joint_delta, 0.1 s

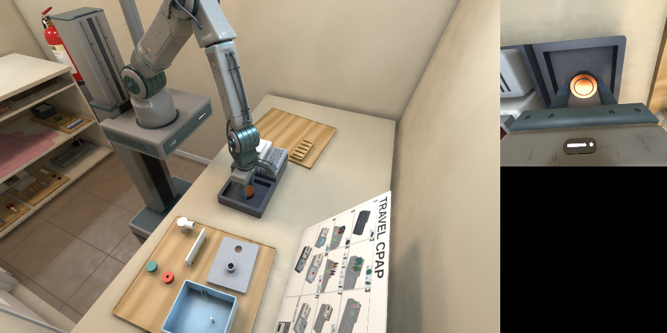R joints 3 42 -14 115 22 26 -35, 500 -110 40, 0 0 -100, 1 -100 0, 50. Torso joints 536. Base. Camera 749 -572 679, -32 63 -71, 90 43 -2

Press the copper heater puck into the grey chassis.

R503507504499502493498490 B500500500
